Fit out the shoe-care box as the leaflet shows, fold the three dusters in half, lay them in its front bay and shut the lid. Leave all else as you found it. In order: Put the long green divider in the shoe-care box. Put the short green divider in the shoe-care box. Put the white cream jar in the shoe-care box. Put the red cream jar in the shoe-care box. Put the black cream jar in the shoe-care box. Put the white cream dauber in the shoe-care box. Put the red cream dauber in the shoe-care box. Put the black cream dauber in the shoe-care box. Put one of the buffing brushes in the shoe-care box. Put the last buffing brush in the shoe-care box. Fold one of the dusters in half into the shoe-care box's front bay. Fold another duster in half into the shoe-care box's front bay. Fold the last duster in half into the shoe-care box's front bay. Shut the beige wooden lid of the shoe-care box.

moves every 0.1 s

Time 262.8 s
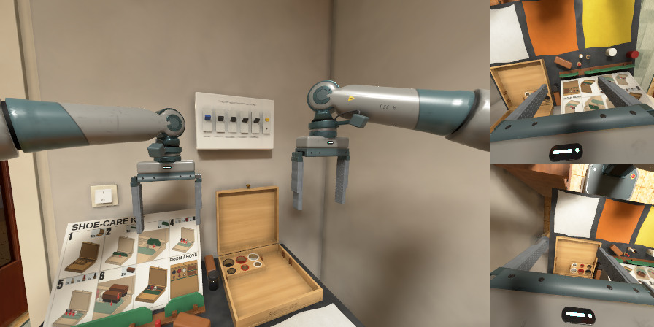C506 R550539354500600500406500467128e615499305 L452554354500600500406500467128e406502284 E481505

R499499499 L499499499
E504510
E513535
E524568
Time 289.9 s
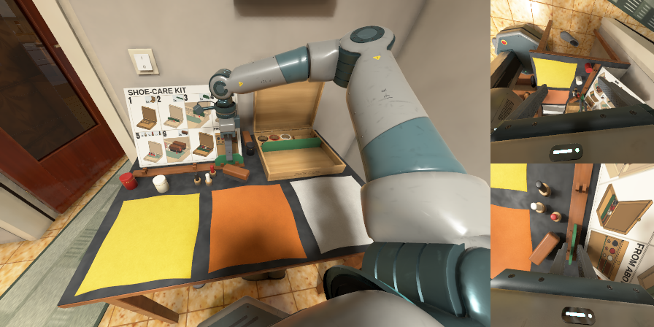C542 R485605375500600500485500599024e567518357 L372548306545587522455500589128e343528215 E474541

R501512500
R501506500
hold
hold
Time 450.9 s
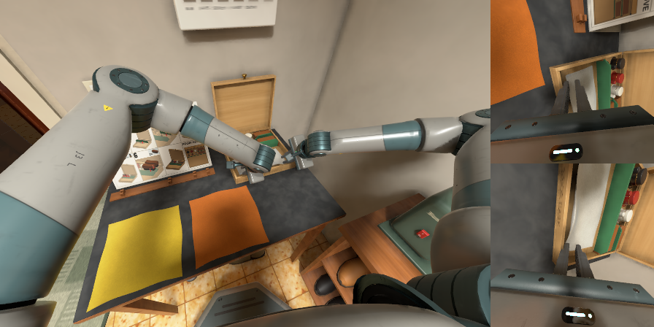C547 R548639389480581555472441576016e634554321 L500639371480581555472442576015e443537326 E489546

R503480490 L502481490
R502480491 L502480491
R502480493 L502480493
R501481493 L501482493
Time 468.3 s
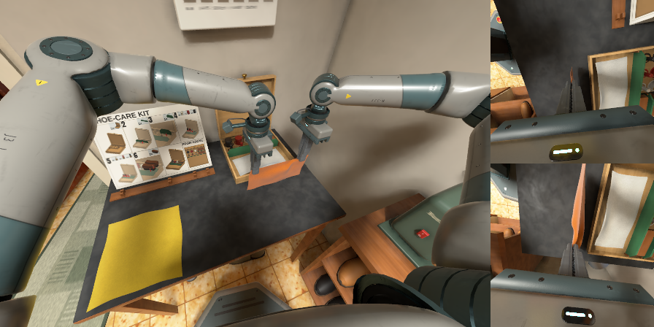C547 R556615364500600500466500594003e630537323 L510615348500600500466500594003e431526323 E489546

hold
hold
hold
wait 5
R498497501 L497498501e501499500
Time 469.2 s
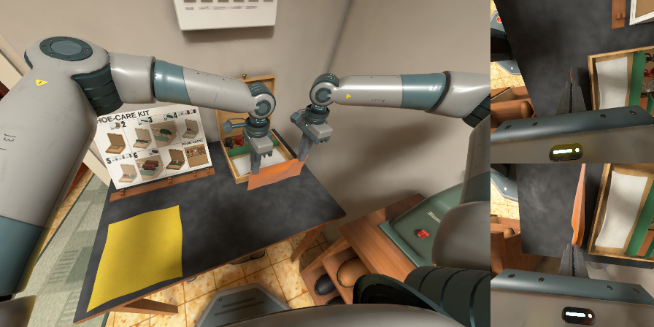C547 R556615364500600500466500594003e630537323 L510615348500600500466500594003e431526323 E489546

R497495505 L496496505e501499500
R495492511 L494493511e500500500
R494490516 L492491516e499501500
R492488520 L491489520e499501500
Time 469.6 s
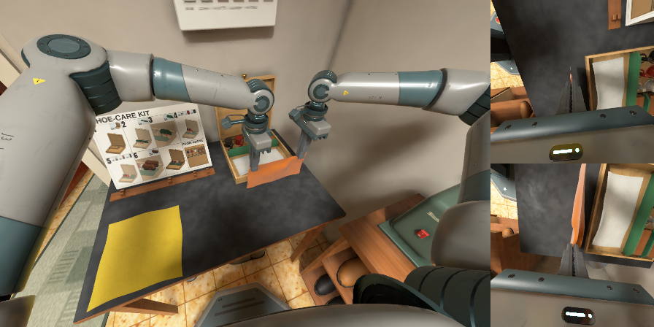C547 R555613368500600500466500594003e628536325 L509613351500600500466500594003e431525323 E489546

R491488523 L490489522e500501500
R491490525 L489492524e500504501
R490494526 L488495526e501507502
R490496526 L488498527e502508502
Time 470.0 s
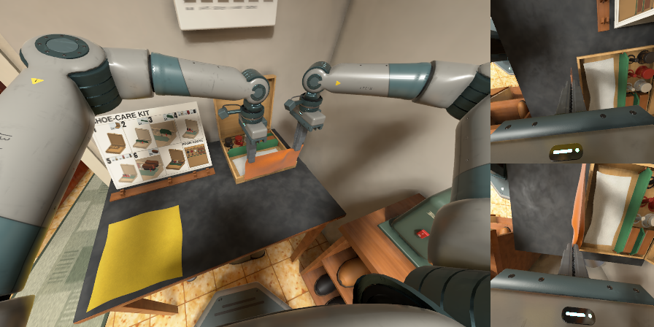C547 R552610376500600499466501594003e623534328 L506610359500600500466500594003e430526322 E489546

R489498527 L488499527
R489498527 L488499527
R489498527 L488499526
R489498527 L487499526
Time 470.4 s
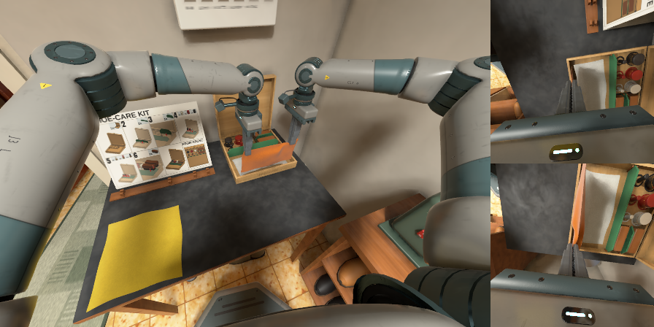C547 R549610385500600499466501594003e616534333 L503610368500600500466501594003e431528323 E489546

R489498527 L487500526
R489499527 L488500527
R490499527 L488500527
R490499527 L488499527e512510503
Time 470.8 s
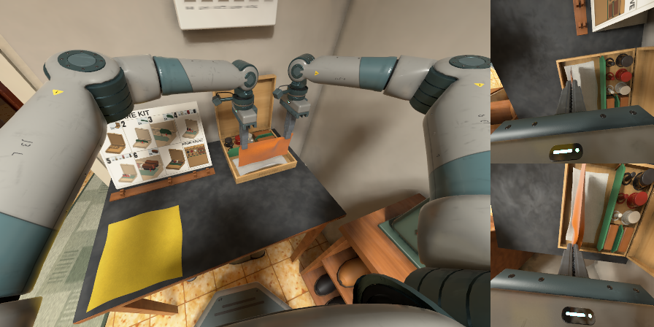C547 R545610394500600499466501594003e609535337 L499610377500600500466501594003e433531324 E489546

R489498527 L487500527e513507502
R489498527 L487500527e516509503
R489498527 L487500526
R489499527 L488501526
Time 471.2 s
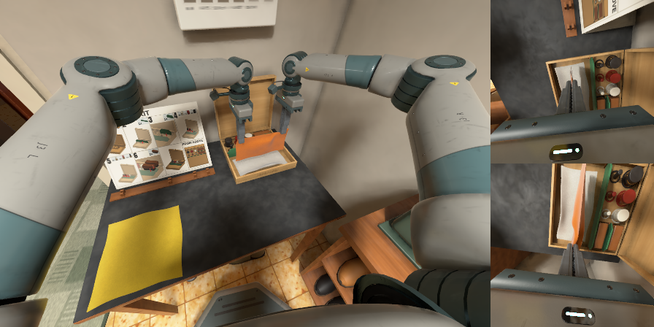C547 R542610403500600499466501594003e601536341 L496610386501600499466501594003e437533325 E489546

R489501527 L488502526
R489504526 L488505526
R490507525 L488508525
R492511521502499500500 L489512521502500501500
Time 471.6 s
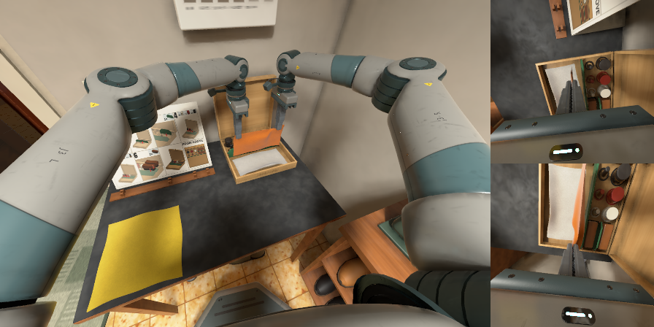C547 R539611412500600499466501594003e592538345 L493611395501600499466501594003e443538325 E489546

R494515515503500500500 L491516515
R496519507505500501500 L494520507504500502500
R499521500507500501500e510509498 L497522499506500503500
R503520492509500502500e524506493 L500521491509500504500
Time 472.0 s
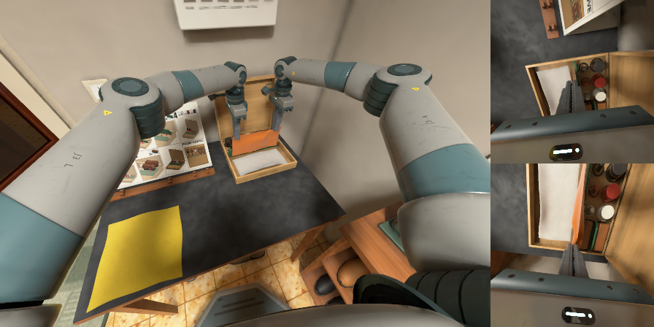C547 R537617416499600503466497594003e590541346 L491617399499600503466497594003e444542326 E489546

R505517485511500503500 L503518485511500504500e479491499
R506514481512500505500 L504515481513500504500
R507514479513500505500 L505514478513500505500
R506514479514500506500 L504515478514499505500
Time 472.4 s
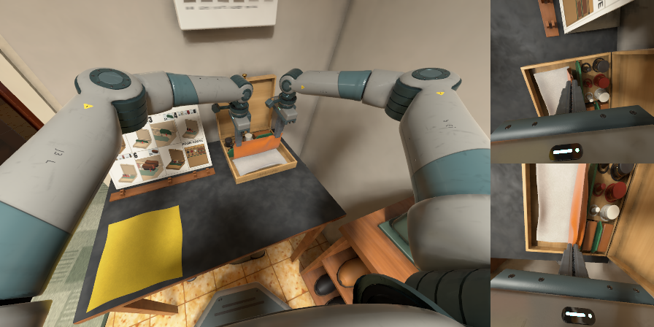C547 R539623411494599516466483592003e604542341 L493623394494598517467482593003e437537325 E489546

R506515480515500505500 L504516479514500505500
R505516481515500505500 L504517480514500505500
R505516481515500505500 L504517481514500506500
R506516481515500506500 L504517481515500506500
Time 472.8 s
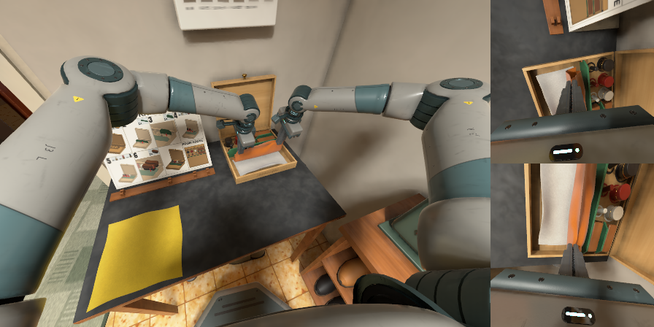C547 R541629405489594532467466588003e616545334 L495628388489594533468465588003e435533325 E489546

R506516481515501506500 L504517481515500506500e518495500
R506516481516501506500 L504517481515500506500e519498500
R505516481516500506500 L503517481515500506500e518508502
R505516481516500506500 L503517481515499506500e514521504
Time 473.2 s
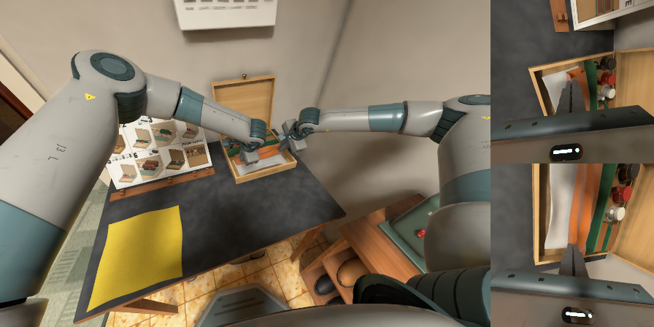C547 R543634400483586548470449581003e627551328 L497634383483586548471449581003e440532325 E489546

R505515482515500505500 L504517481515500505500e511529505
R505515482514500505500 L504516482514500505500e510534505
R504513483513500505500 L504515483513500505500e509536504
R504510486511500504500e513519486 L503512486511499504500e507534504
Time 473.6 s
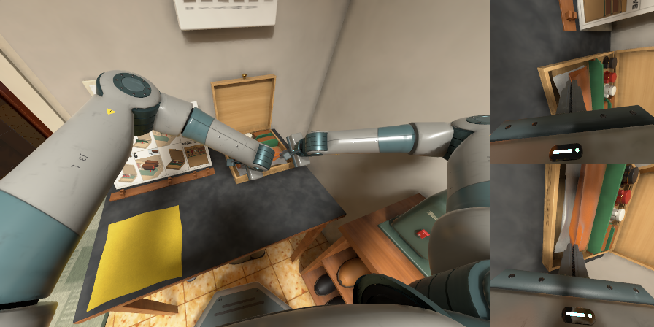C547 R545639394477576561473435571003e634559321 L499639377478576561474435571003e443541326 E489546

R502506490508501503500 L502508490508499503500e506527502
R501503494 L501504494e503518502
hold
R500499498 L499500498
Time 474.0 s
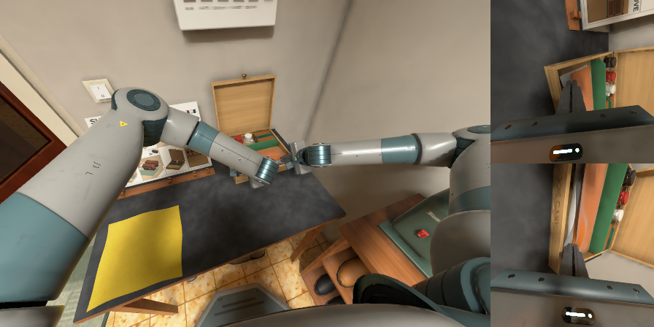C547 R546642392476571566476430567003e636563318 L500642375476571566475430567003e444548327 E489546

hold
hold
hold
L498499498
R500498497 L499498497
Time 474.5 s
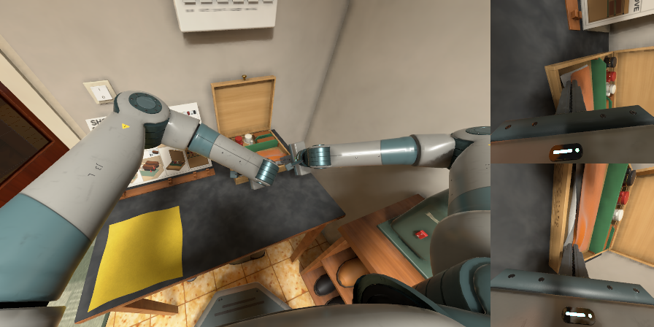C547 R546643392476571566476429567003e636563318 L500643375476571566475430567003e444549327 E489546

R500497496 L499497496
R501496494 L500497495
R501496495 L500497495
R501497496
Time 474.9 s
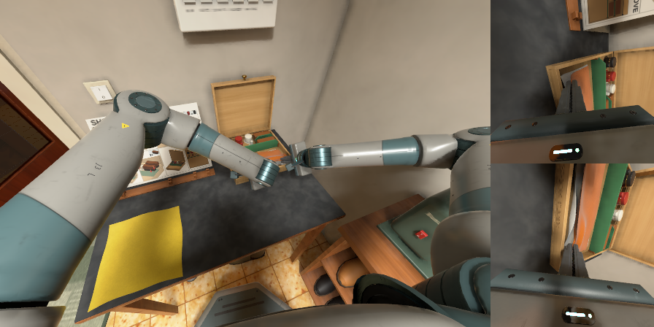C547 R547642390476571566476430567003e637563318 L500642374476571566475430567003e444549327 E489546

L499498497
R500498498
hold
hold
R499498499500500500511 L498499499501500501511
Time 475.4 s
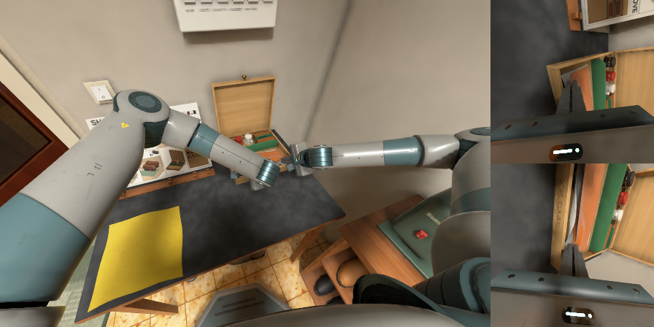C547 R547642390476571566476430567003e637563317 L501642373476571566475430567003e445549327 E489546

R499497500 L498498500
L499498500500500500500
hold
R498497497 L500497498
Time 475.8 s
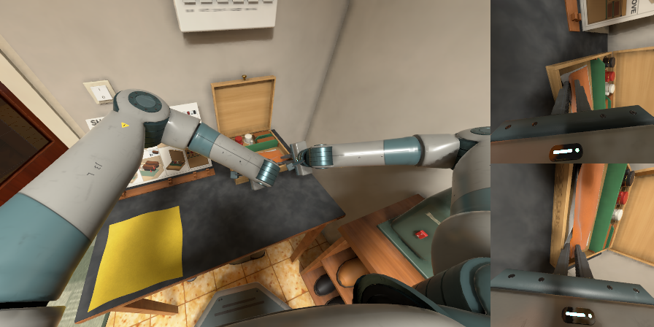C547 R547642390476571566476430567014e637563317 L500642373476571566476429567014e444548327 E489546

R499495495 L500496496
R501491492 L502492492
R503487490 L503488489
R503484488 L503485488
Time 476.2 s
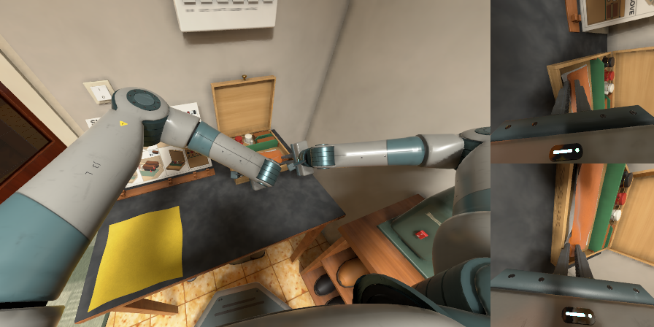C547 R547640388476571566476430567014e638562316 L501640372476571566476430567014e445547327 E489546

R503483488 L503483488
R503482490 L503482490
R502481492 L502480492
R501480494 L501480493
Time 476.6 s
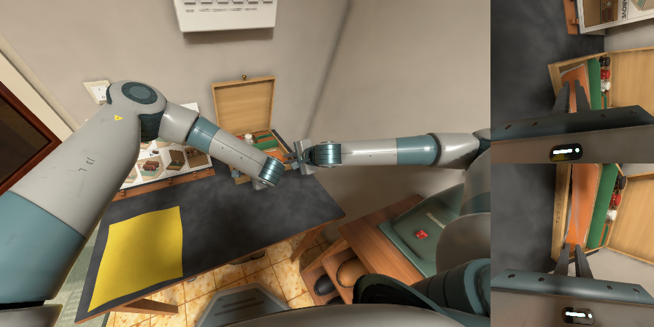C547 R548634385476571566476429567014e641560313 L502634369476571566476430567014e445543326 E489546

R501480494 L501481494
R500484495 L500484496e502487498
R500488497e501493499 L500488497e501492499
R499493498 Le503494499
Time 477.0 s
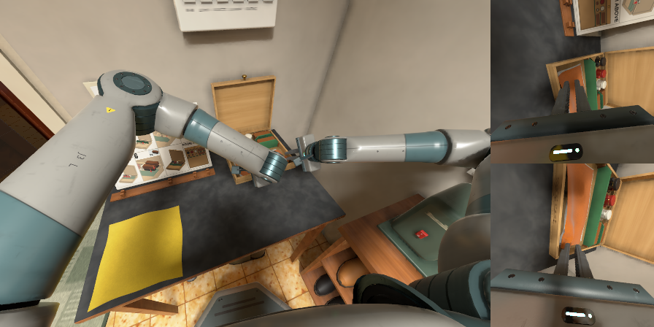C547 R549628384476571566476430567014e642557312 L502629367476571566476430567014e445539326 E489546

hold
hold
hold
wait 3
L498499498
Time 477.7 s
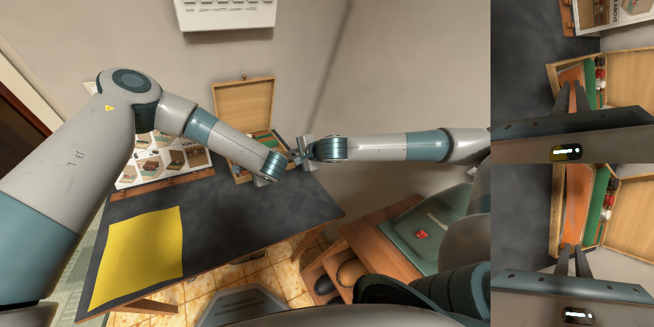C547 R549628384476571566476430567014e642557312 L502628367476571566476430567014e445538326 E489546

hold
hold
hold
hold
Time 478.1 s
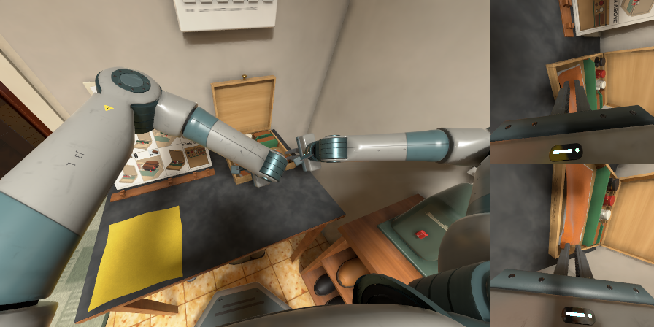C547 R549628384476571566476430567014e642557312 L502628367476571566476430567014e445538326 E489546

R496498495499500499503 L496498495499500499503
R491497489496500498508 L491497490496500499508
R482495479492500497500 L482495480492500497500
R475493470488500496506 L474494471488500496506
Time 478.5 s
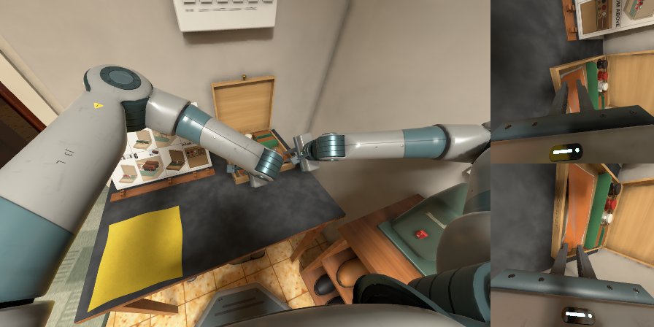C547 R545627380477575562474434571028e640556314 L498627363477575562474434570028e441537326 E489546

R469493463485500494500 L467493464485500494500
R465492459483500493504e465478535 L464493460483500494504
R462493459484500494500e459478537 L462494460484500494500
R460495461486500495503 L460495462486500495503
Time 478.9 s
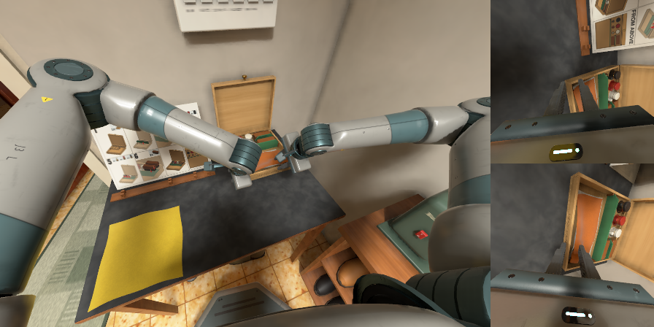C547 R534625367482586548470449581035e630550325 L487626351483586548470449581035e423534323 E489546

R458498464488500496500 L457498465488500496500
R456500467490500496503 L456500467490500497503
R454501468492500497500e447493533 L454502468491500497500
R453501469493500497503 L454502469492500498500e448498479
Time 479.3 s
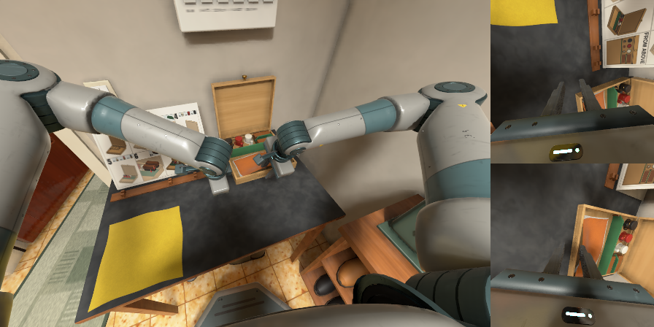C547 R520625356486592538469460586041e614546336 L473625340487592538469460586038e405532318 E489546

R453501469493500497500 L453502468493500498500e447497476
R454501469493500497500 L454501469493500498505
R454502469493500498500 L454502468493500498500
R454502469493500498505 L454502469492500498503
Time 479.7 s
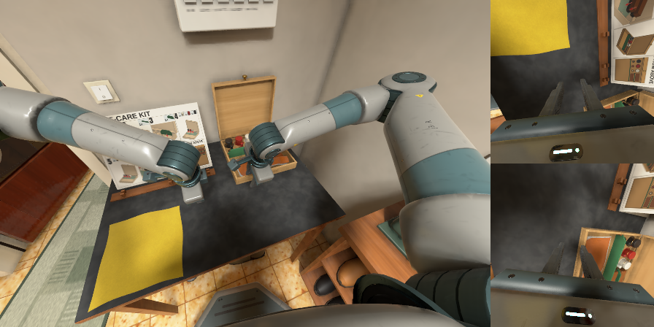C547 R505626346489595530468468589046e595545345 L458626330490595531468468589046e388532310 E489546

R454502469493500498500 L454501469492500498500
R454501469493501498503 L454501469492500498503
R454501468493500498500 L455501469493500498500
R454501468493500498503e441502508 L455502468493500498503e452502454
